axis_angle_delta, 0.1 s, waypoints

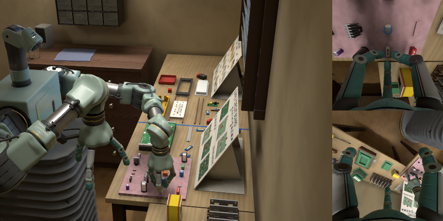R 386 -320 318, 0 0 -100, 0 100 0, 142, tips 0 -82 147, 71 41 147, -71 41 147. L 515 -15 35, 0 -1 -100, 87 50 0, 20, tips 0 18 147, 15 -9 147, -15 -9 146. Base. Camera 708 -1236 984, -12 88 -46, 99 14 0

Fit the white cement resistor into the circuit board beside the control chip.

right position: 0.0 0.0 0.0; rotation: -0.67 -0.75 0.01 0.1
left position: 0.0 0.0 -0.6; rotation: 0.54 -0.49 -0.69 0.7; gripper: 2.0; thumb: 0.0 0.0 0.0; index: 0.0 0.0 0.0; middle: 0.0 0.0 0.0
base: 0.0 0.0 0.0
